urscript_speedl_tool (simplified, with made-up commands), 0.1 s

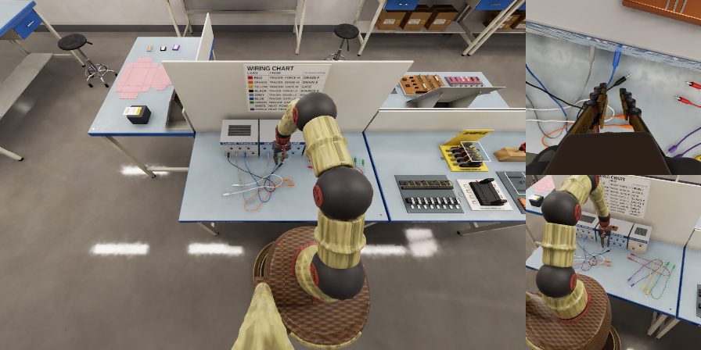R 102 995 601, -1 100 0, 97 1 25, 26. Base. Head 0 63. Camera 1084, 0 90 45, 100 0 0

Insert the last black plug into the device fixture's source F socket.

speedl(in_tool([-0.021, 0.072, 0.040, 0.00, 0.00, 0.00]), a=5)
rq_move(205)
set_base([0.000, 0.000, 0.00])
set_head([0.00, 0.00])
